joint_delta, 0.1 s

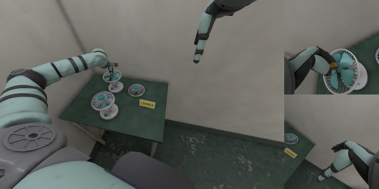R joints 142 50 -89 106 -108 97 -124, 404 -3 467, 0 0 -100, 100 0 0, 81, tips 13 -10 103, 18 89 104, 3 90 105. L joints 52 78 -51 89 74 -73 83, 560 465 149, -1 0 -100, -86 -50 1, 15, tips 14 -25 104, 18 -52 105, 3 -54 105. Torso joints 271. Base. Camera 117 32 594, 58 26 -77, 37 -93 -4

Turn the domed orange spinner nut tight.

R500499500498500500499500 L458527532460631680075485t500484495i499512496m500507498 B500500500
